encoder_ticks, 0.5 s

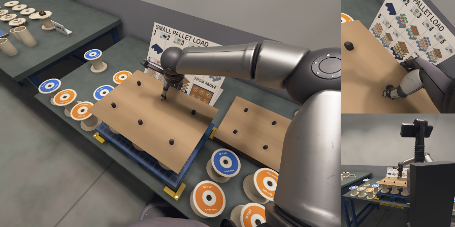R joints 120 16 58 92 -83 -61 102, 527 43 186, -18 29 -94, 87 -40 -29, 63, tips 12 1 104, 17 81 105, 3 72 105, -11 74 102. Torso joints 712. Base. Camera 123 4 634, 57 4 -82, 7 -100 0
3410,2234,2713,3099,1099,1353,3210,63,12,1,104,17,81,105,3,72,105,-11,74,102,712,0,0,2048

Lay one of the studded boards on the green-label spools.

3405,2234,2708,3102,1096,1361,3211,48,14,34,101,17,58,106,4,68,105,-11,69,102,713,0,0,2048
